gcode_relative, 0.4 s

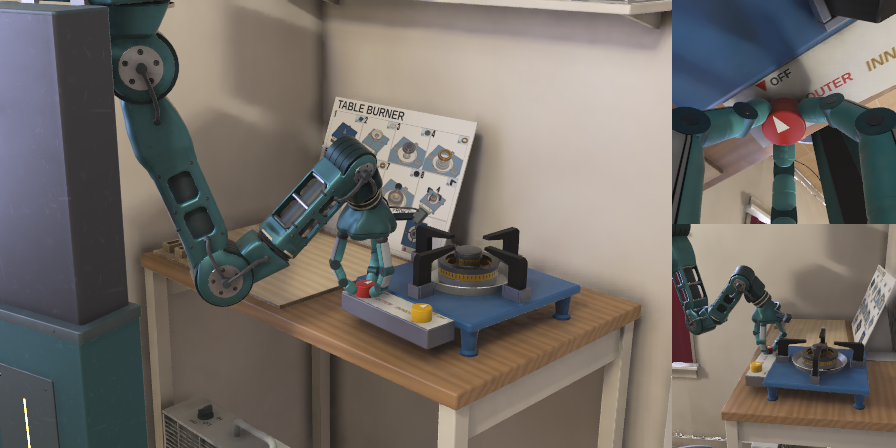R 379 -207 75, 0 0 -100, -99 -15 0, 26, tips 0 -20 151, 19 11 151, -19 11 151. Base. Camera -923 -949 646, 81 50 -29, 52 -85 0

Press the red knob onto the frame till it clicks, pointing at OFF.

G91 G1 X0.0 Y0.0 Z0.0 A0.0 B0.0 C0.0 S44.3
M100 (thumb) 0.0 -28.8 9.5
M100 (index) 32.6 19.5 14.6
M100 (middle) -32.9 18.3 15.2
